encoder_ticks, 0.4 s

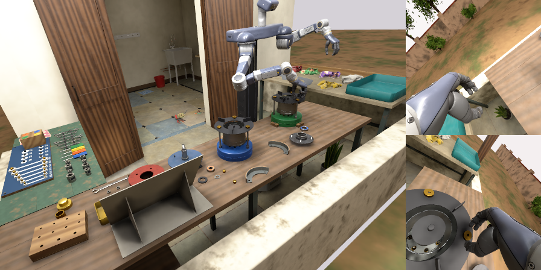R joints 50 59 -84 101 72 -66 -19, 455 -88 223, -1 0 -100, 44 90 -1, 33, tips 15 23 125, 24 71 125, 7 71 125, -10 40 66, -21 39 60. L joints 106 93 -66 111 101 -73 3, 370 409 422, 0 0 -100, -100 9 0, 38, tips 15 -20 124, 24 -73 126, 6 -73 126, -10 -40 66, -21 -39 60. Torso joints 699. Base. Camera 1337 -1450 782, -75 47 -47, 57 81 -9
2622,2718,1097,3200,2868,1293,1827,33,15,23,125,24,71,125,7,71,125,-10,40,66,-21,39,60,3257,3111,1292,3314,3194,1212,2080,38,15,-20,124,24,-73,126,6,-73,126,-10,-40,66,-21,-39,60,699,0,0,2048

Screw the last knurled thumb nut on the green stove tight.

2630,2693,1076,3190,2848,1310,1810,32,15,23,125,24,70,125,7,71,125,-10,40,67,-21,39,60,3257,3111,1292,3314,3194,1212,2080,38,15,-20,124,24,-73,126,6,-73,126,-10,-40,66,-22,-39,60,699,0,0,2048
